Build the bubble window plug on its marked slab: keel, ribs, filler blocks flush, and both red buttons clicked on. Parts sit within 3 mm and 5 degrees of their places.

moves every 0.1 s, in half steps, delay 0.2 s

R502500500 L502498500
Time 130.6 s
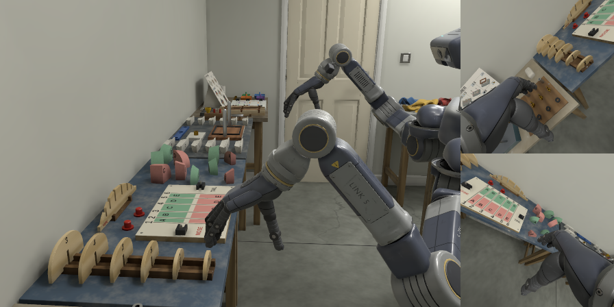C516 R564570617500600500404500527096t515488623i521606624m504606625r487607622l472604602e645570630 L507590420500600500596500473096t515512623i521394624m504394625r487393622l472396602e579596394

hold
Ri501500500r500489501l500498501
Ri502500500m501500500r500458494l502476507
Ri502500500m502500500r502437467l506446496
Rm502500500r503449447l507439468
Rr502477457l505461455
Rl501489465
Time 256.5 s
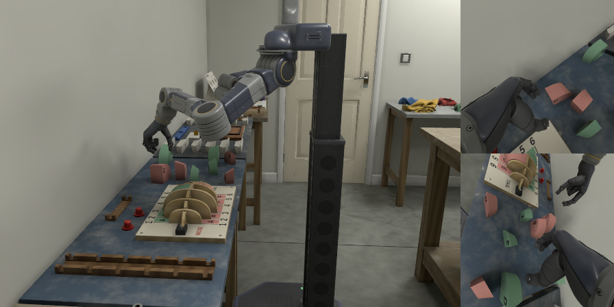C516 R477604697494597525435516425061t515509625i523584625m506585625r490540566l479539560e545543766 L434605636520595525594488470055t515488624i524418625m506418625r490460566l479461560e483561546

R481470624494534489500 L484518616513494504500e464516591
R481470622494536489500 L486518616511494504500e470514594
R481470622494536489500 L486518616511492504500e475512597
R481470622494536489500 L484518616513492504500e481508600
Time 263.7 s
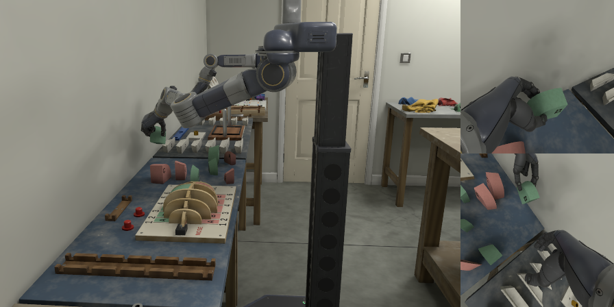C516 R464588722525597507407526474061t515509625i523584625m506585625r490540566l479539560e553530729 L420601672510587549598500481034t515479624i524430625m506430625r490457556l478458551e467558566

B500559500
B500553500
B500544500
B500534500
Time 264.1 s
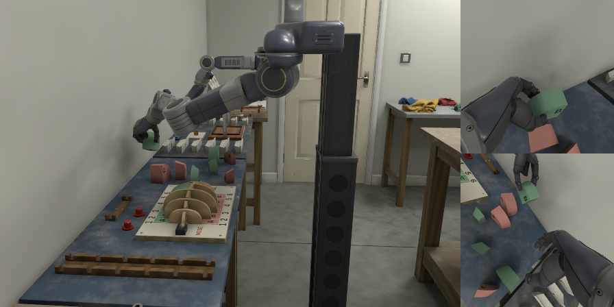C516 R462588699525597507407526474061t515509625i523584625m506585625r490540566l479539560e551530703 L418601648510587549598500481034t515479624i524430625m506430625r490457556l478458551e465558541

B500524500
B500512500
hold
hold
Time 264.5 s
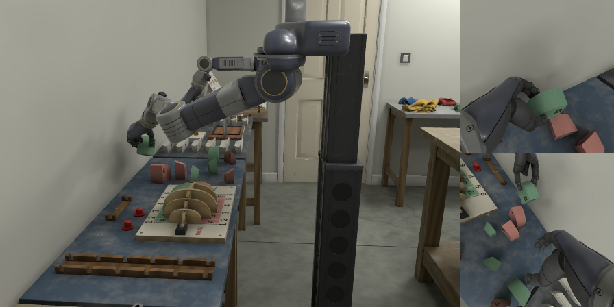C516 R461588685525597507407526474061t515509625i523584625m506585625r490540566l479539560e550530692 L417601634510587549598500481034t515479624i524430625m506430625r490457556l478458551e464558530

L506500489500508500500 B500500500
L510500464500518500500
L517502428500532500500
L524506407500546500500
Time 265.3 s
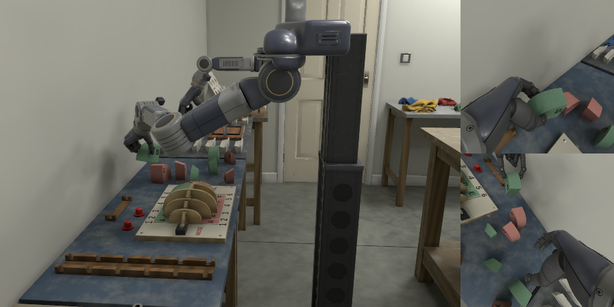C516 R461588685525597507407526474061t515509625i523584625m506585625r490540566l479539560e550530692 L423604613528587541583500445034t515479624i524430625m506430625r490457556l478458551e465564504

L535506391502564498500
L535508391500562498500
L535508391500562498500e504496473
L535508391500562498500e499488478
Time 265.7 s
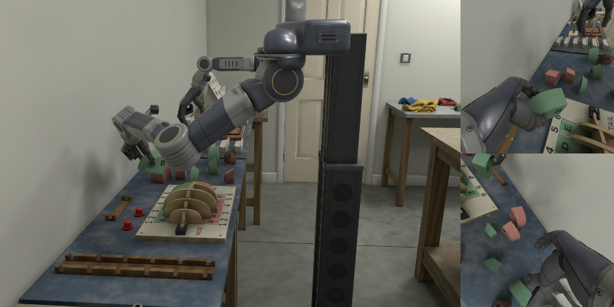C516 R462588686525597507407526474061t515509625i523584625m506585625r490540566l479539560e550530692 L431605590543587524550500413034t515479624i524430625m506430625r490457556l478458551e470568493

L534506397500560498500e498486484
L532506408500554498500e496486490
L524504431500540498500e495488495
L515502457500526500500
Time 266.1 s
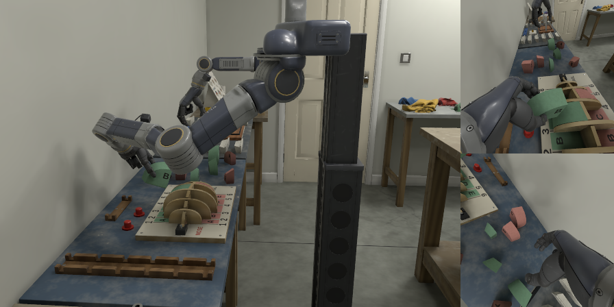C516 R461588685525597507407526474061t515509625i523584625m506585625r490540566l479539560e550530692 L438607567549587504508500400034t515479624i524430625m506430625r490457556l478458551e471566488

L508500476
L504500489498506498500
hold
Lt502488498i499507499m500505499
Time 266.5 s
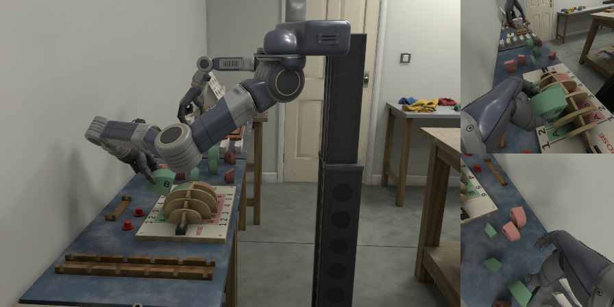C516 R461588685525597507407526474061t515509625i523584625m506585625r490540566l479539560e550530692 L441608559549587496492500400034t515479624i524430625m506430625r490457556l478458551e470565488

hold
hold
L508500497502498500500
L511504494504498501500
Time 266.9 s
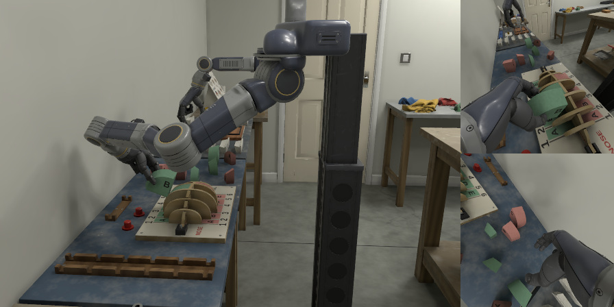C516 R461588686525597507407526474061t515509625i523584625m506585625r490540566l479539560e550530692 L441608559550587495491499400034t516479624i523430626m506430625r490457556l478458551e470565488

L512510496504498501500
L510518498504498499500
L506528499
L502536498
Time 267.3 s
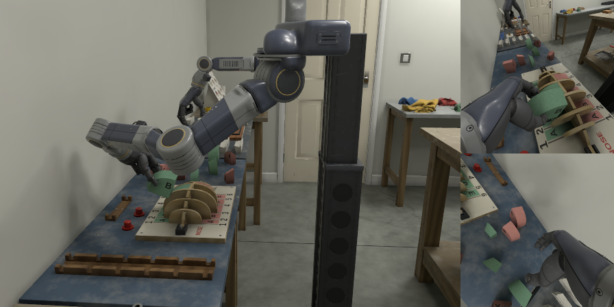C516 R461588685525597507407526474061t515509625i523584625m506585625r490540566l479539560e550530692 L443611559550587498492502400034t516479624i523430626m506430625r490457556l478458551e472567486

L502540500
L502542498
L504538497
L502532498e499504508
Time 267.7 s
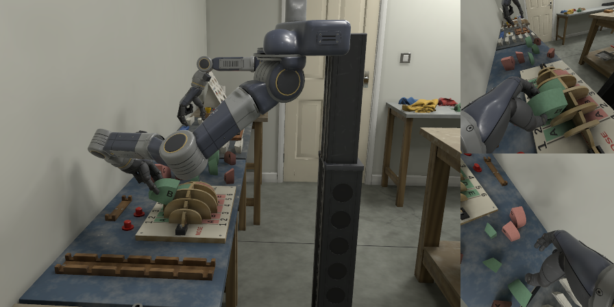C516 R461588686525597507407526474061t515509625i523584625m506585625r490540566l479539560e550530692 L443618559550587498492502400034t516480624i523430626m506430626r490457556l478458551e474571489

L498526498e495498509
L494520499
L492518499
L492518499
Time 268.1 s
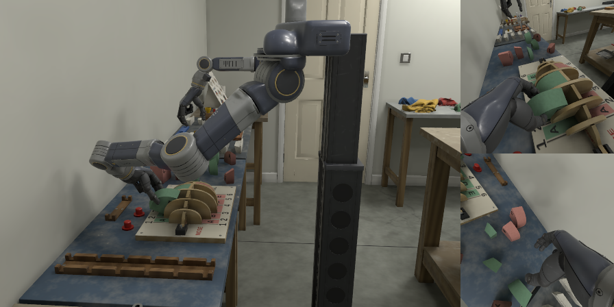C516 R461588685525597507407526474061t515509625i523584625m506585625r490540566l479539560e550530692 L442625559550587498492502400034t516480624i523430626m506430626r490457556l478458551e473571491

L494512499
L495508497
hold
Lt499488498i499506498m500505498
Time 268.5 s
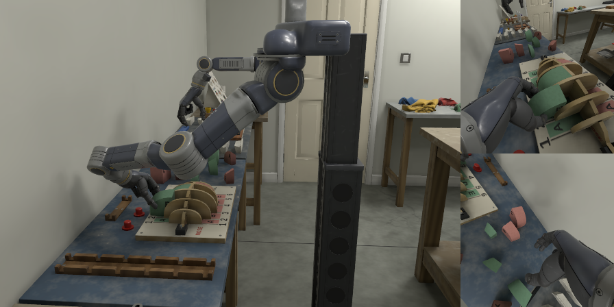C516 R461588686525597507407526474061t515509625i523584625m506585625r490540566l479539560e550531692 L440629559550586498492502400034t516479624i524430626m506430626r490457556l478458551e472571493

hold
hold
Lt500491499i499505499m500504499
L502498498t500497500i500502500m500501500
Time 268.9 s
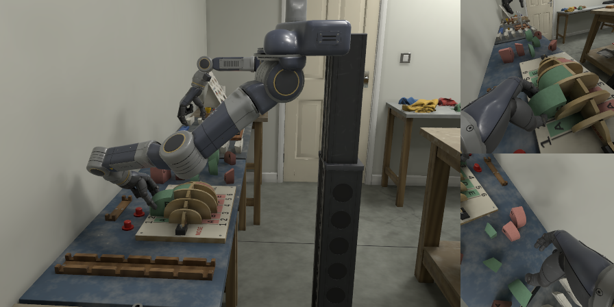C516 R462588685525597507407526474061t515509625i523584625m506585625r490540566l479539560e550531692 L440629559550587498492502400034t516479624i523430625m506430625r490457556l478458551e472571494

Lt500501500i500499500m500499500
Lt500502500i500498500m500498500
Lt500503500i500497500m500497500
L500500498500498500500t500504500i500496500m500496500
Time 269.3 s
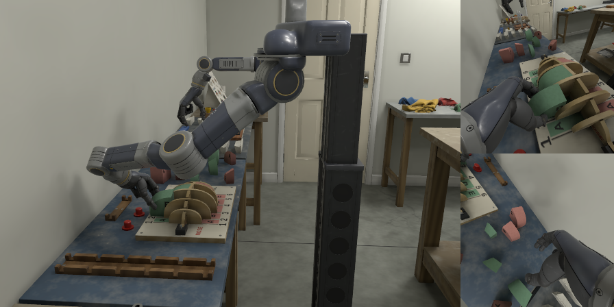C516 R461588686525597507407526474061t515509625i523584625m506585625r490540566l479539560e550531692 L440629559550587498492502400038t516481625i523428625m506428626r490457556l478458551e472571493

L489504498500488500500t499506500i500492500m500491500r500500503l500502504
L477508498500476500500i500493500r500501504l500501503
L462512500498460500500r500502507l501502506
L450514504498446500500r500501504l501500503
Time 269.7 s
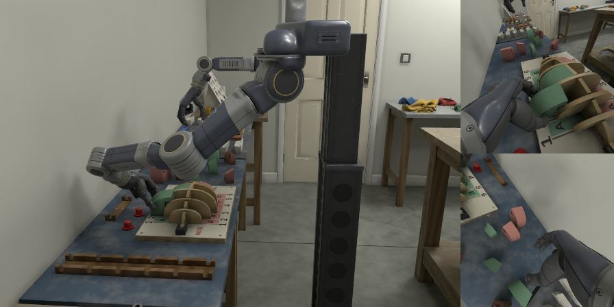C516 R461588686525597507407526474061t515509625i523584625m506585625r490540566l479539560e550531692 L438629559550587501499502400049t516486625i523422625m506422626r490458557l478460553e473572493

L454512513498442500500r500500504l500500503e521516480
L467510521498446500500r500500502l500500502e523518480
L485506519500460500500r500500502e522516484
L500500510500478502500r500500502
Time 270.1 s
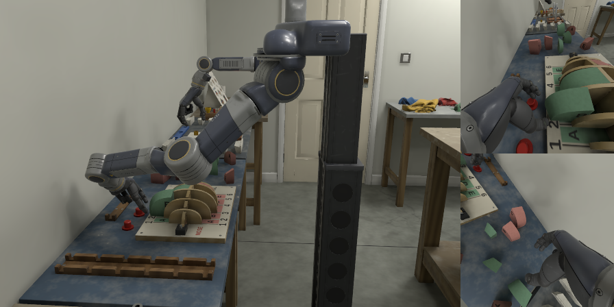C516 R461588685525597507407526474061t515509625i523584625m506585625r490540566l479539560e550531692 L428633562547587518537500407054t515488625i523419625m506419626r490459563l478460557e477575489

L516500501500490502500r500500502l501500501
L530500497r500501501
L540498496
L543498493l500500501
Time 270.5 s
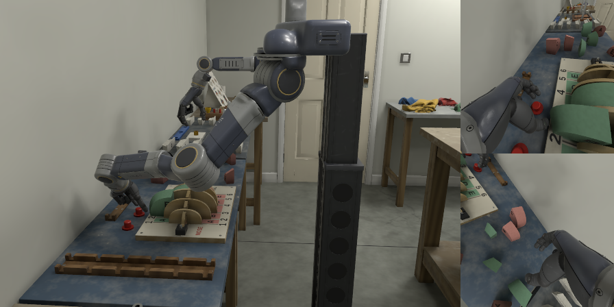C516 R461588686525597507407526474061t515509625i523584625m506585625r490540566l479539560e550530692 L428633564543587525551500414054t515488625i523419625m506419626r490459566l479460559e482578485

L543500493
L540500494
L530498495
L520498497
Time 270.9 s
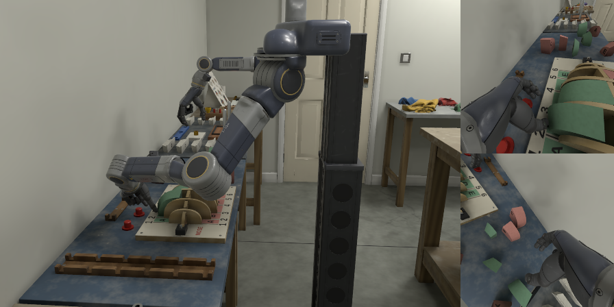C516 R461588685525597507407526474061t515509625i523584625m506585625r490540566l479539560e550530692 L437633563543587525551500414053t515488625i523419625m506419626r490460566l479461560e489582481

L510500496
hold
Lt501500500
hold
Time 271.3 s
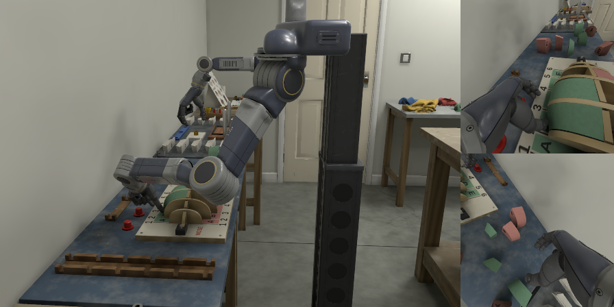C516 R461588685525597507407526474061t515509625i523584625m506585625r490540566l479539560e550530692 L440633563543587525551500414053t514487624i523419625m506419626r490460566l479460560e491583480

hold
hold
hold
L504500499
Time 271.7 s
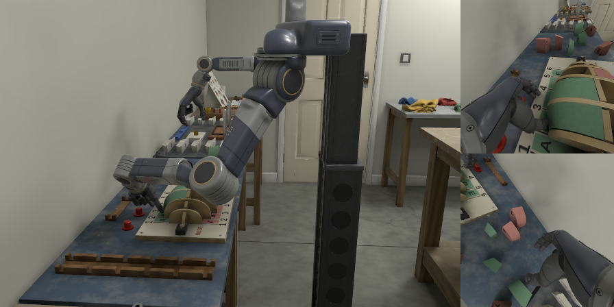C516 R461588685525597507407526474061t515509625i523584625m506585625r490540566l479539560e550530692 L440633563543587525551500414053t514487624i523419625m506419626r490460566l479460560e491583480

Lt502501500
hold
hold
L494496501t501495500i500505500m500506500
